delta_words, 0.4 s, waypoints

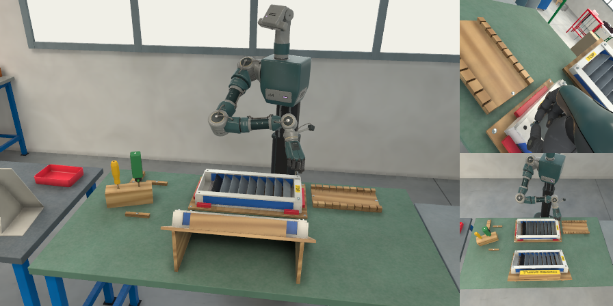R 302 834 1548, 0 100 3, 21 3 -98, 0, tips 18 38 106, 19 59 107, 7 45 65, -10 42 58, -22 41 52. Base. Camera 926, 0 43 90, 100 0 0

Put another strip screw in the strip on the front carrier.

R right 4 down 10 away 4 tipnear 3 tipleft 4 open 1t500502499i500496498m500500500r500500500l501499501 B500500500
